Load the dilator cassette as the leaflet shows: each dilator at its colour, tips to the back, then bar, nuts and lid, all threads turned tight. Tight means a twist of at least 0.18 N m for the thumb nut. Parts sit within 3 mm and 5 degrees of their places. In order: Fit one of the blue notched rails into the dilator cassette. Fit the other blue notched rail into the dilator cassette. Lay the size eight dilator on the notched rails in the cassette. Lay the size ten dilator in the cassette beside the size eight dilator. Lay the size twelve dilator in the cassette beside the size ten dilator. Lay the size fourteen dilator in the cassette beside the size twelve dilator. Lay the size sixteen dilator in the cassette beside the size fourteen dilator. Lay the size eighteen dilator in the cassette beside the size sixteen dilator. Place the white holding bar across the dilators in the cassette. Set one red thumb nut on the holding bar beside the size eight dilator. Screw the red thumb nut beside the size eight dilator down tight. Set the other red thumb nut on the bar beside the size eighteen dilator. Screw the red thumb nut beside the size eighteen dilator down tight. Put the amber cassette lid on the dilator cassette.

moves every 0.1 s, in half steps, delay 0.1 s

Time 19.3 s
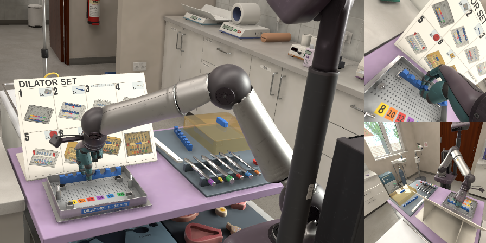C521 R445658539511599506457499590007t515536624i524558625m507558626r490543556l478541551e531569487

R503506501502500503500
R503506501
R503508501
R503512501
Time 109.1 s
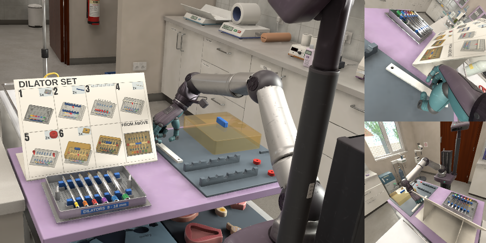C521 R498664611500600500414500450016t517525606i517569607m506543574r490540566l478539560e567588557

R498530497
R501518497
hold
hold
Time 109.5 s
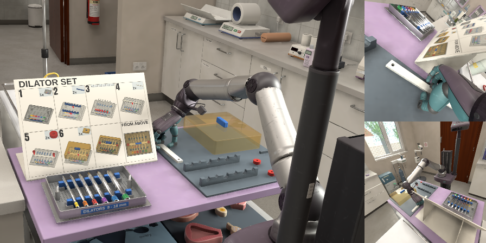C521 R498668611500600500414500450016t517525606i517569607m506543574r490540566l478539560e566590558

hold
Rt501505500i501495500
hold
hold
Rt500502500i500495500
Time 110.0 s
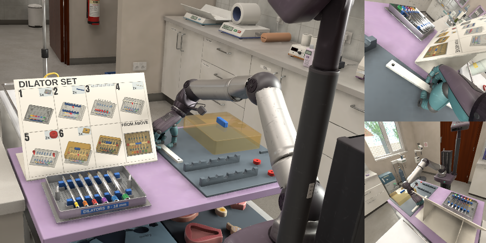C521 R498668611500600500414500450010t518530606i518565607m506543574r490540566l478539560e566590558

hold
Rt499497500i500496500
Rt500500499i501498499m500500499r500500499l501500499
Rt500505497i501495497m500500497r500500497l501500497
Rt501509497i501493496
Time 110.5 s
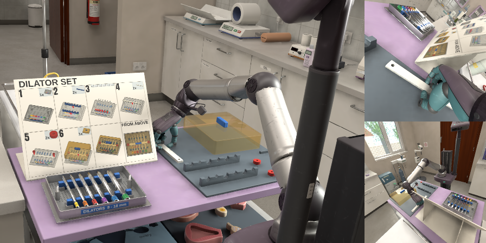C521 R498668611500600500414500450009t517529606i518562607m506543574r490540566l479539559e566590558

Rt501507497m500500497r500500497
R502492499t501508497i502491496m500500497r500500497l501500498
R502480499m500500497l501500498
R506466501t500508497m500500497r500500497l500500498
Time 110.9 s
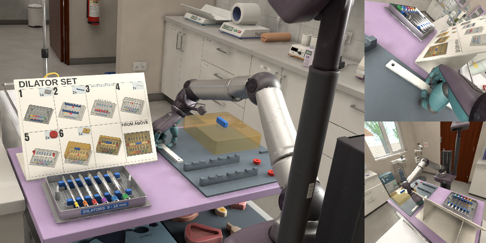C521 R498667611500600500414500450007t518531606i518562607m506543570r490540562l479539556e566589558

R509458503m500500497r500500497l500500498
R512458504
R512466504m500500497r500501497l500501498
R508476502
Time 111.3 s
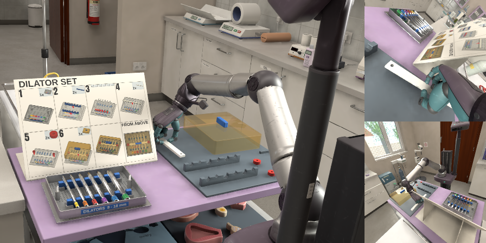C521 R499661612500600500414500450007t518531606i519562608m506543566r490540559l479539554e567587557

hold
Rm500501498r500501499l500501498
hold
hold
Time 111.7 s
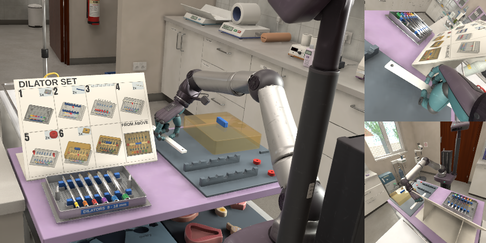C521 R500659612500600500414500450007t518531606i519562608m506545563r490541556l478541551e567587556

Rm500501499r499501499l500501500
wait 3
R502482496
R507466496502502499500
R532458491502512499500
R563464483502524499500
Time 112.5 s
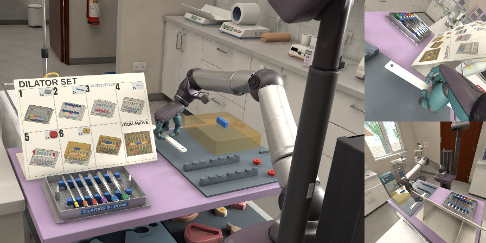C521 R500656612500600500413500450008t518531606i519562608m506545562r490542556l478542551e568584555

R592478473503538498500e559414433
R600488459503550498500e559406411
R567496435505560497500
R521498412505566497500
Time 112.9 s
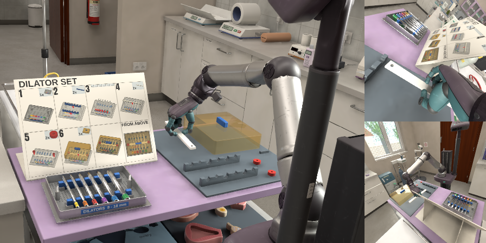C521 R514652607501600502404502471008t518531606i519562608m506545562r490542556l478542551e578569541

R471498397504564495500
R441500395504562495500
R423500397502556496500
R417498402502552496500
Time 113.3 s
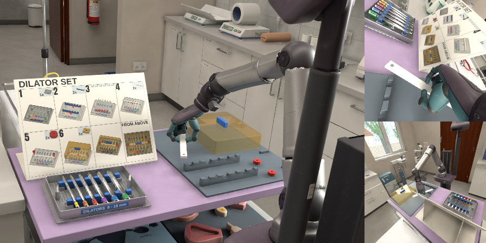C521 R512652593505600503400504505008t518531606i519562608m506545562r490542556l478542551e578560526

R413498404502548496500
R412498405502548496500
R410498406502548496500
R411496408502548496500
